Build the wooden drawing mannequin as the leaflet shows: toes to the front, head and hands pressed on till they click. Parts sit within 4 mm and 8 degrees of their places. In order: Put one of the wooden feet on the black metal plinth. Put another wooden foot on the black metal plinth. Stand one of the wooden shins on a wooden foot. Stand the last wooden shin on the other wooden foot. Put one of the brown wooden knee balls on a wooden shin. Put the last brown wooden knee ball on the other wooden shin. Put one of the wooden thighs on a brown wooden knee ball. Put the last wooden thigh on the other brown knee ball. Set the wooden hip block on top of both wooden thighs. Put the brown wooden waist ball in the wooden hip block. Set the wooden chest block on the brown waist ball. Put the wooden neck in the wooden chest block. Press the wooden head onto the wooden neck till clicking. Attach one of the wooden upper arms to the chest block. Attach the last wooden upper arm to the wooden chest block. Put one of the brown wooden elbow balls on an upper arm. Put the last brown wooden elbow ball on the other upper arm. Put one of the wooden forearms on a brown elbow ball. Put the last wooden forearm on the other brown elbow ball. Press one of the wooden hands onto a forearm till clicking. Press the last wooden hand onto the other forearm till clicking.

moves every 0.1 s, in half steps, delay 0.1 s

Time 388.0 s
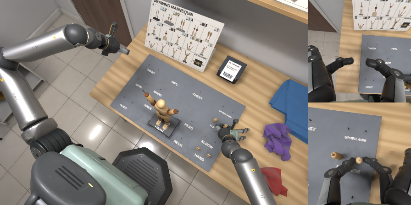C570 R570751307519581556594500467015t500482645i523602629m500515647r477602629e573661199 L442695399529587541582500443026t500523629i523400632m500479631r477397629e351632346

Rt500504499i500500501m500492497r500499501
Rt500509496i500497503m500485493r500496503
Rt500512494i500494505m500480490r500494505
Rt500512495i500494505r500494505
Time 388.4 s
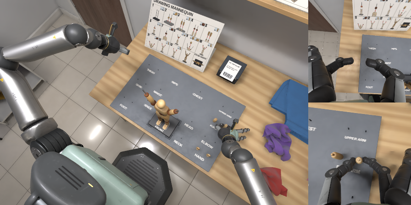C570 R570751307519581556594500467012t500483645i523601630m500513646r477600631e573661199 L442695399528587541582500443026t500523629i523400632m500479631r477397629e351632346

Rt500513495i500494505m500481492r500494505
Ri500494505r500494505
Ri500493505r500493504
R499492498i500493505r500493504
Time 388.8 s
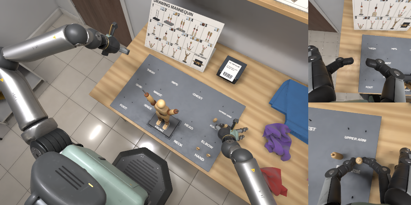C570 R570751307519581556594500467011t500484644i523594636m500513646r477593636e573661199 L442695399528587541582500443026t500523629i523400632m500479631r477397629e351632346

R499482498i500493504r500493504
R494464499i500493504r500493504
R487442502500498500500e498476501
R472426505497496499500i500494503r500494503e497462507
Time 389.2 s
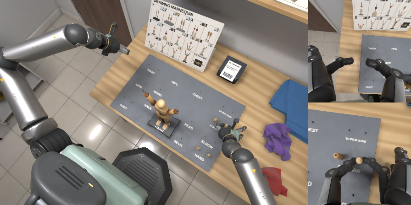C570 R569746307519581556594500467011t500484644i523586641m500513646r477585641e573658198 L442695399528587541582500443026t500523629i523400632m500479631r477397629e351632346

R454414510494492499500i500494503r500495503
R445406511493490497500
R440404512493490497500i500496502r500496502
R440404512493490497500
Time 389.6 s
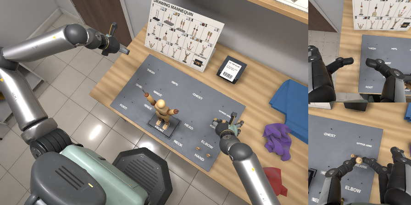C570 R560727309517582554596498473011t500484644i523580644m500513646r477580644e572648202 L442695399528587541582500443026t500523629i523400632m500479631r477397629e351632346

R440404512493490497500e485434542
R440404512495490496500e480430541
R440404512495490496500e476432539
R442406511493490497500
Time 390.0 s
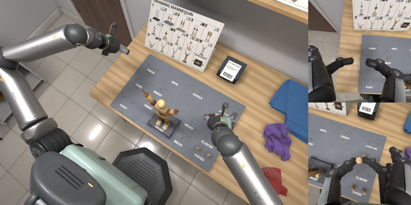C570 R547707311516584552598494480011t500484644i523578645m500513646r477578645e568634209 L442695399528587541582500443026t500523629i523400632m500479631r477397629e351632346

R440404512493490497500
R440404512495490496500
R442404511495490496500
R440406512495490496500e449424525
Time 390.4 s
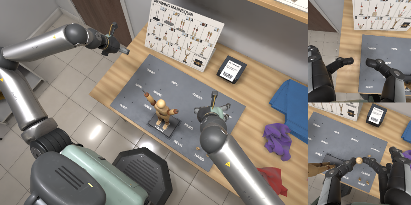C570 R536689314515585550599491487011t500484644i523578645m500513646r477577645e563624214 L442695399528587541582500443026t500523629i523400632m500479631r477397629e351632346

R435408511494490495500e437416522
R428416511494488495500e438430526
R420426511492486496500e441442534
R413436511492486496500
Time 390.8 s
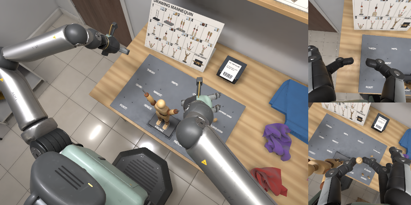C570 R522669317514587547599487495011t500484644i523578645m500513646r477577645e551608219 L442695399528587541582500443026t500523629i523400632m500479631r477397629e351632346

R405448510493486493500
R399456509493484493500e426454541
R396462508493484493500e414448527
R396462508494484492500e409452524
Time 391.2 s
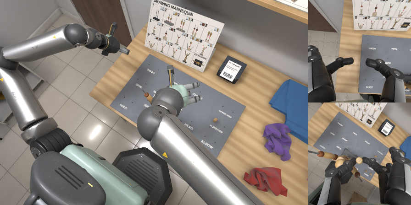C570 R499657320513589543598481508011t500484644i523578645m500513646r477577645e531593228 L442695399528587541582500443026t500523629i523400632m500479631r477397629e351632346

R396462508494484492500e410462531
R404468508494486492500
R417476506495486493500
R440488500497490495500
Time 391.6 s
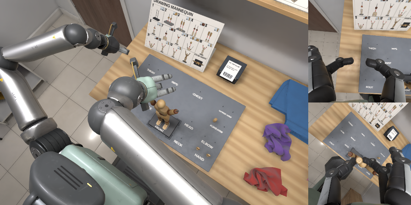C570 R477649322515590540595475520011t500484644i523578645m500513646r477577645e512586234 L442695399529587541582500443026t500523629i523400632m500479631r477397629e352632346

R472506495499494498500
R494512495
hold
R502500496500500500500
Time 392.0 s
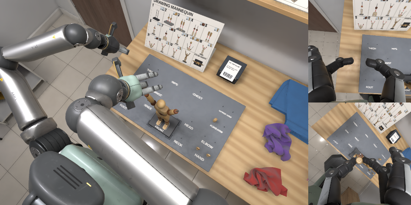C570 R471650322515591540594474524011t500484644i523578645m500513646r477577645e510586236 L442695399529587541582500443026t500523629i523400632m500479631r477397629e352632346

hold
hold
hold
hold
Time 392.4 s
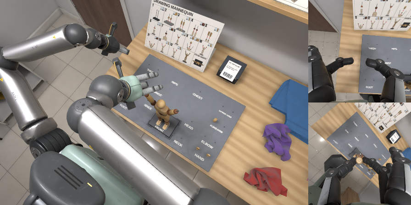C570 R471650322515591540594474524011t500484644i523578645m500513646r477577645e510586236 L442695399529587541582500443026t500523629i523400632m500479631r477397629e352632346

R505500494
hold
hold
hold
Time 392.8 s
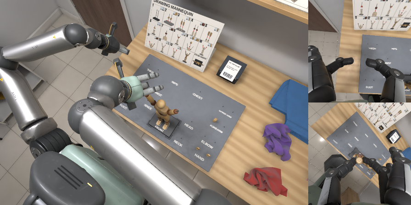C570 R471650322515591540594474524011t500484644i523578645m500513646r477577645e510586235 L442695399529587541582500443026t500523629i523400632m500479631r477397629e352632346

R499502506
R499504513501500497500
R500506517
R498506518502498499500
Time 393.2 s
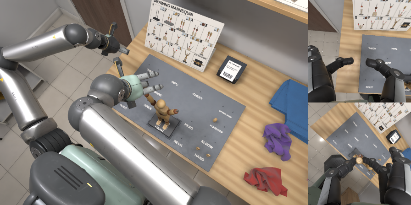C570 R471651324516590540593473524011t500484644i523578645m500513646r477577645e509586238 L442695399529587541582500443026t500523629i523400632m500479631r477397629e352632346

R499508516502498499500
R501508509
R503510501502500499500
R504512495
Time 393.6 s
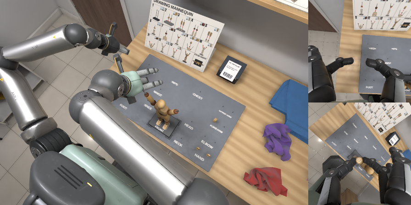C570 R471653328516590540593472525011t500484644i523578645m500513646r477577645e508587240 L442695399529587541582500443026t500523629i523400632m500479631r477397629e352632346

R505514494
R507516493
R509522492
R510526490
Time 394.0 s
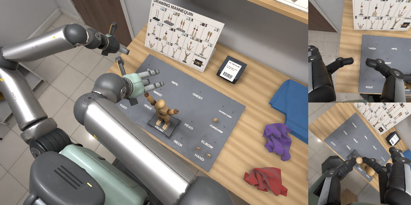C570 R472657327517590541593472525011t500484644i523578645m500513646r477577645e511588240 L442695399529587541582500443026t500523629i523400632m500479631r477397629e352632346

R510522490
R507516493
hold
hold
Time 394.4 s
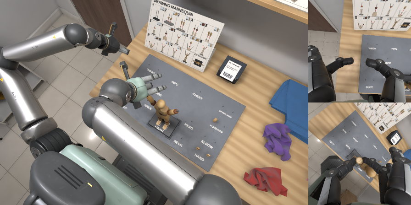C570 R474662326517590541593472525011t500484644i523578645m500513646r477577645e513589241 L442695399529587541582500443026t500523629i523400632m500479631r477397629e352632346

hold
hold
Rt500509497m500485494
Rt500503499m500495498
Rt500499500m500501500
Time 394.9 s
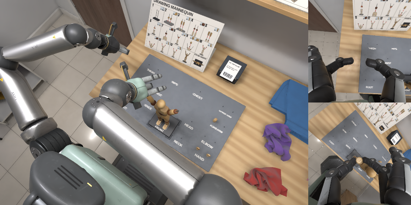C570 R474662326517590541593472525012t500484644i523578645m500513646r477577645e513589241 L442695399529587541582500443026t500523629i523400632m500479631r477397629e352632346

hold
Rt500499500
Rt500499500m500500499
Rt500497500m500502500
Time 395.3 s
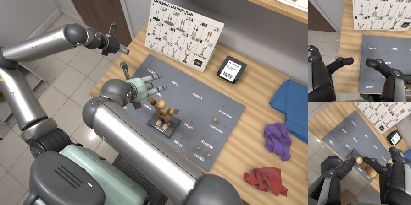C570 R474662326517590541593472525015t500482645i523578645m500515647r477577645e513589241 L442695399529587541582500443026t500523629i523400632m500479631r477397629e352632346

Rt500493500i500508496m500508500r500508496
Rt500493500i500514492r500514492
Rt500496500i500514492m500505500r500514492
Ri500513491r500513492
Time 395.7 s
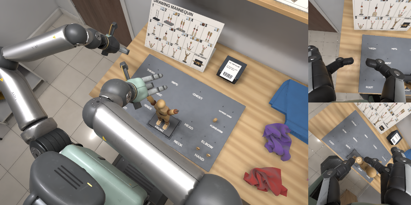C570 R474662326517590541593472525027t500477645i523587641m500522647r477586641e513589241 L442695399529587541582500443026t500523629i523400632m500479631r477397629e352632346

Ri500512491r500510493
Ri500510492r500508494
Rr500507494
Rr500505496
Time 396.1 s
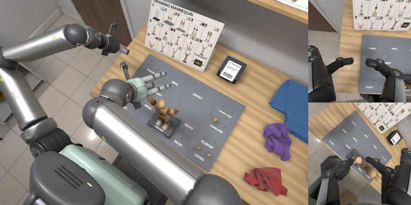C570 R474662326517590541593472525028t500476645i523600631m500522647r477598633e513589241 L442695399529587541582500443026t500523629i523400632m500479631r477397629e352632346

hold
R501498494r500502499
R499492488
R501482480
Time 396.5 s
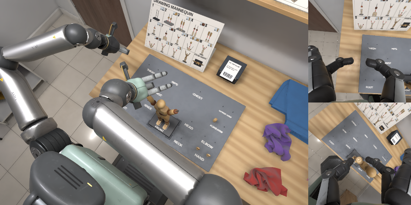C570 R474661325517590541593472525028t500476645i523602630m500522647r477603629e513589240 L442695399529587541582500443026t500523629i523400632m500479631r477397629e352632346

R508468470
R520464462499502503500
R552482469499506506500
R586504484497510507500
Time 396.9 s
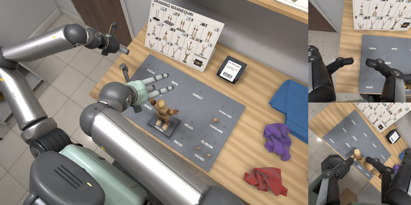C570 R477655320516590541593473523028t500476645i523602629m500522647r477603629e519588233 L442695399529587541582500443026t500523629i523400632m500479631r477397629e352632346

R605520490496510508500e565524475
R608522494498510508500e564526470
R606522492498512508500
R602524490498512508500
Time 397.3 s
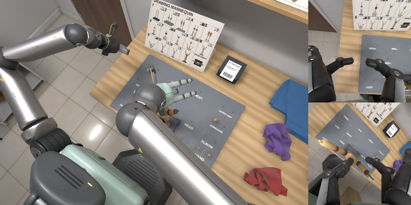C570 R497659318513592538596479517028t500476645i523602629m500522647r477603629e530593228 L442695399529587541582500443026t500523629i523400632m500479631r477397629e352632346

R600536489498510508500
R594548491500510507500
R585566490500510507500
R572578489499510506500
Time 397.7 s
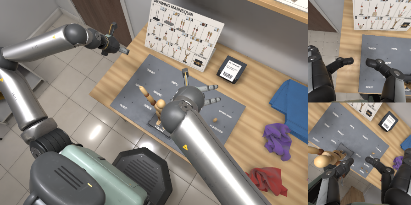C570 R520669317510593536599486509028t500476645i523602629m500522647r477603629e546604222 L442695399529587541582500443026t500523629i523400632m500479631r477397629e351632346

R561588490499508506500e544546494
R550592492501506504500e540546494
R548592491501506504500e539550497
R546594490501506504500e539552500
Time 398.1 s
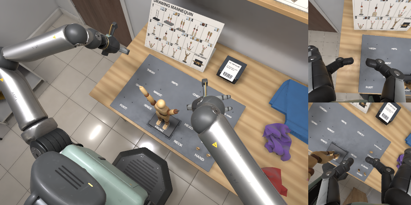C570 R533689315508594534599491504028t500476645i523602629m500522647r477603629e556614221 L442695399529587541582500443026t500523629i523400632m500479631r477397629e351632346

R546596490501508504500e536552499
R546596490501508504500e533554499
R546594490501506504500e530554498
R548594491501506504500e529554497
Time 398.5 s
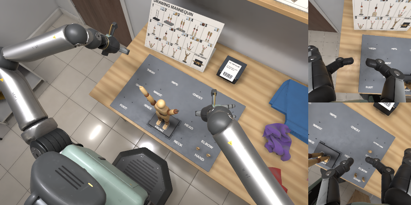C570 R543710314506594534600494499028t500476645i523602629m500522647r477603629e563626220 L442695399529587541582500443026t500523629i523400632m500479631r477397629e351632346

R548594491501506504500e528556498
R546594490501506504500e523554499
R542584490502506503500e519548499
R536570492502506503500e518548497
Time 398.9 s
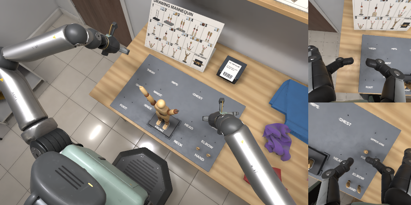C570 R554731312504594533600498494028t500476645i523602629m500522647r477603629e568637220 L442695399529587541582500443026t500523629i523400632m500479631r477397629e351632346

R523546494e513542498
R514528495501502502500e509532499
R505510497e504518502
R501502497
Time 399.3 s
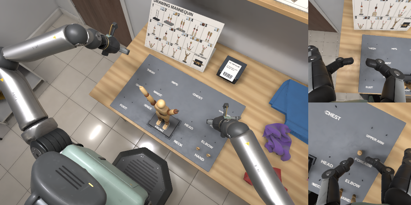C570 R558740311503594534600500492028t500476645i523602629m500522647r477603629e570643219 L442695399528587541582500443026t500523629i523400632m500479631r477397629e351632346

hold
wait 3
R497498499
hold
R497498499
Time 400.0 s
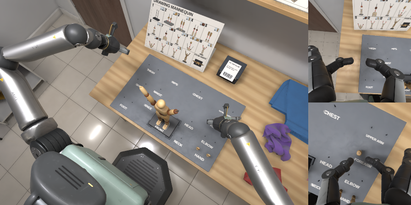C570 R558741312503594534600500492028t500476645i523602629m500522647r477603629e570644219 L442695399529587541582500443026t500523629i523400632m500479631r477397629e351632346

hold
hold
R500506500
R501514502
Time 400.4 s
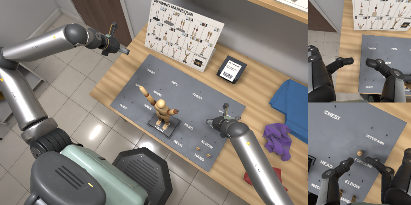C570 R558741312503594534600500492028t500476645i523602629m500522647r477603629e570644219 L442695399529587541582500443026t500523629i523400632m500479631r477397629e351632346

R502522506
R501526509
R500530510
R501530509
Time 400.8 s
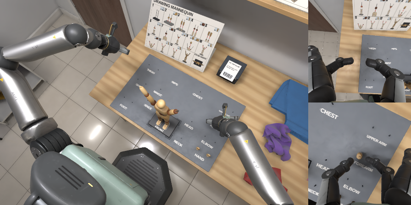C570 R558746314502594534600500492028t500476645i523602629m500522647r477603629e571646222 L442695399529587541582500443026t500523629i523400632m500479631r477397629e351632346

R502524506
R501516504
R498508501
hold
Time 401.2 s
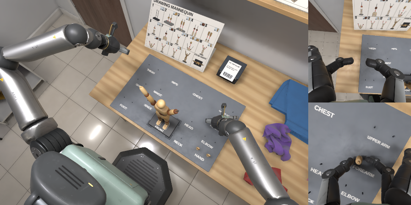C570 R558751315502594534600500492028t500476645i523602629m500522647r477603629e571649225 L442695399529587541582500443026t500523629i523400632m500479631r477397629e351632346

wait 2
Rt500503500m500496500
Rt500505500m500495500
Rm500495500
Rt500505500m500495500
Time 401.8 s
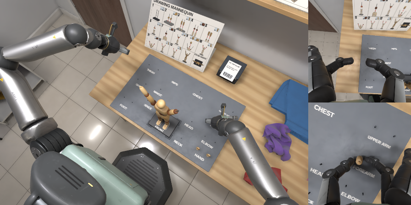C570 R558751315503594534600500492022t500479645i523602629m500519647r477603629e571649225 L442695399529587541582500443026t500523629i523400632m500479631r477397629e351632346

Rt500505500m500495500
Rt500505500m500495500
Rt500505500m500495500
Rt500502499m500495498
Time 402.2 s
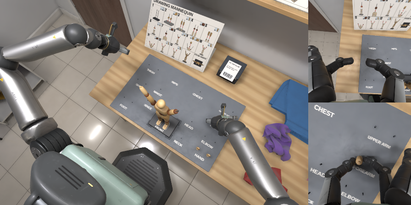C570 R558751315503594534600500492014t500483645i523602629m500515647r477603629e571649225 L442695399529587541582500443026t500523629i523400632m500479631r477397629e351632346

Rt500506497i500496503m500488495r500498502
Rt500511495i500494505m500481491r500494505
Rt500512495i500494505m500481491r500492506
Rt500512495i500494505r500493506
